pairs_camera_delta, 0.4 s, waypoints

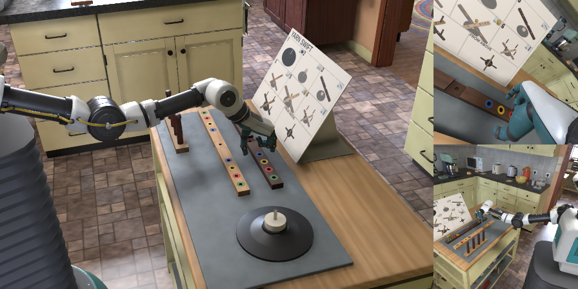R 123 15 1376, 3 84 55, 99 -11 11, 43, tips 15 7 124, 15 87 125, 6 43 74, -10 40 66, -21 39 60. Base. Camera 841, -3 -83 -55

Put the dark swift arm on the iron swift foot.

position x=+0 y=+0 z=-1 rotation rx=+0.0 ry=+0.0 rz=+0.1 grip=-1 index index_x=+0 index_y=+0 index_z=+0 middle middle_x=+0 middle_y=+0 middle_z=-1 ring ring_x=+0 ring_y=+0 ring_z=+0 little little_x=+0 little_y=+1 little_z=+0 | base forward=+1 left=+1 turn_left=+2.1
